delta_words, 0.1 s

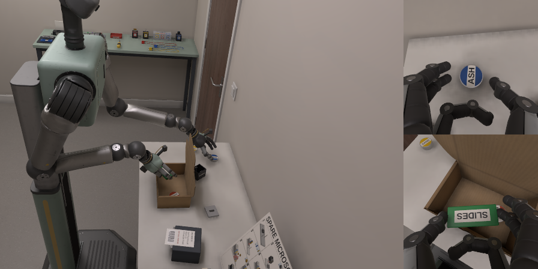R -54 1039 1144, 49 78 38, 63 -2 -78, 81, tips 0 -48 146, 23 61 146, 0 51 147, -23 -22 97. L 187 1111 1411, 69 72 1, -3 4 -100, 65, tips 0 41 145, 23 -42 147, 0 -41 147, -23 22 97. Base. Camera 1158, 7 58 81, 99 -12 0

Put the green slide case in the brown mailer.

R right 3 down 9 away 3 tipnear 1 tipleft 1 close 15t500513500i500500500m500482499r500500500 L right 3 down 5 tipaway 0 close 1t500500500i500500500m500500500r500500500 B500500500
